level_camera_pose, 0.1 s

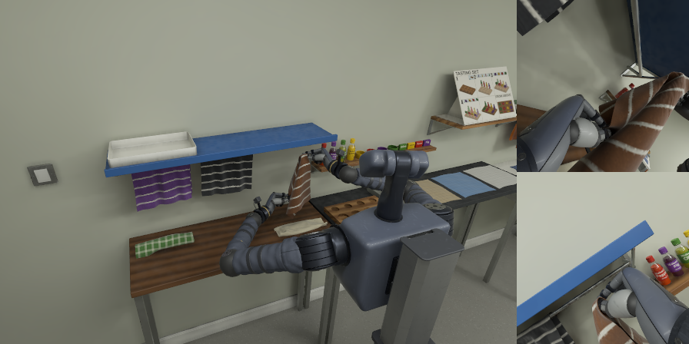R 204 578 1302, -94 14 32, 27 -30 91, 0, tips 15 40 126, 16 53 126, 6 45 63, -10 43 56, -22 42 51. L 148 785 1283, 99 -7 14, 14 15 -98, 0, tips 15 -40 125, 17 -51 126, 6 -45 63, -10 -42 56, -22 -42 51. Base. Camera 1816, 0 45 89, 100 1 0
R551645576406514532527470591000t500500500i500500500m500500500r500500500l500500500 L537696571599493514514515402000t500500500i500500500m500500500r500500500l500500500 B500500500

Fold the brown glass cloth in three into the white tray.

R551645575t501512496i502489496m500500501l501499501 L531694570598495521522515404000t501489496i502510496m500500501r500498499
